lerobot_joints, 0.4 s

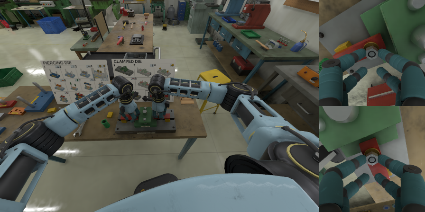R joints 68 35 -80 100 -107 95 -80, 449 -125 106, -5 -6 -100, 81 -59 0, 16, tips 18 -15 131, 19 17 131, -19 12 130, -19 -12 130. L joints 68 16 -77 80 -111 97 -70, 481 40 106, -6 5 -100, -66 -75 0, 18, tips 19 17 131, 19 -17 131, -19 -16 131, -19 16 131. Torso joints 751. Base. Camera 127 -22 624, 59 -18 -79, -28 -96 0
{"right_j1.pos": 68.2, "right_j2.pos": 35.1, "right_j3.pos": -79.9, "right_j4.pos": 100.0, "right_j5.pos": -107.2, "right_j6.pos": 94.6, "right_j7.pos": -80.5, "right_grip.pos": 14, "right_thumb_x.pos": 18.2, "right_thumb_y.pos": -15.4, "right_thumb_z.pos": 131.0, "right_index_x.pos": 18.6, "right_index_y.pos": 16.5, "right_index_z.pos": 131.1, "right_middle_x.pos": -18.6, "right_middle_y.pos": 12.4, "right_middle_z.pos": 129.6, "right_ring_x.pos": -18.6, "right_ring_y.pos": -12.3, "right_ring_z.pos": 129.7, "left_j1.pos": 67.8, "left_j2.pos": 15.7, "left_j3.pos": -76.7, "left_j4.pos": 80.4, "left_j5.pos": -110.6, "left_j6.pos": 97.3, "left_j7.pos": -69.6, "left_grip.pos": 16, "left_thumb_x.pos": 18.7, "left_thumb_y.pos": 16.7, "left_thumb_z.pos": 130.8, "left_index_x.pos": 18.6, "left_index_y.pos": -17.1, "left_index_z.pos": 131.1, "left_middle_x.pos": -18.6, "left_middle_y.pos": -16.0, "left_middle_z.pos": 130.7, "left_ring_x.pos": -18.6, "left_ring_y.pos": 16.4, "left_ring_z.pos": 130.5, "t1.pos": 750.7, "forward.pos": 0.0, "left.pos": 0.0, "turn_left.pos": 0.0}

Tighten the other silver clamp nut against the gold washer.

{"right_j1.pos": 64.3, "right_j2.pos": 34.1, "right_j3.pos": -75.3, "right_j4.pos": 99.9, "right_j5.pos": -107.1, "right_j6.pos": 95.9, "right_j7.pos": -36.3, "right_grip.pos": 20, "right_thumb_x.pos": 18.4, "right_thumb_y.pos": -19.9, "right_thumb_z.pos": 130.9, "right_index_x.pos": 18.6, "right_index_y.pos": 20.9, "right_index_z.pos": 131.1, "right_middle_x.pos": -18.6, "right_middle_y.pos": 14.2, "right_middle_z.pos": 128.4, "right_ring_x.pos": -18.6, "right_ring_y.pos": -14.2, "right_ring_z.pos": 128.5, "left_j1.pos": 71.3, "left_j2.pos": 16.2, "left_j3.pos": -81.3, "left_j4.pos": 79.8, "left_j5.pos": -109.8, "left_j6.pos": 94.5, "left_j7.pos": -108.2, "left_grip.pos": 0, "left_thumb_x.pos": 18.7, "left_thumb_y.pos": 5.3, "left_thumb_z.pos": 126.2, "left_index_x.pos": 18.6, "left_index_y.pos": 1.6, "left_index_z.pos": 123.5, "left_middle_x.pos": -18.6, "left_middle_y.pos": 1.6, "left_middle_z.pos": 123.4, "left_ring_x.pos": -18.6, "left_ring_y.pos": -1.2, "left_ring_z.pos": 123.2, "t1.pos": 750.9, "forward.pos": 0.0, "left.pos": -0.1, "turn_left.pos": 0.0}
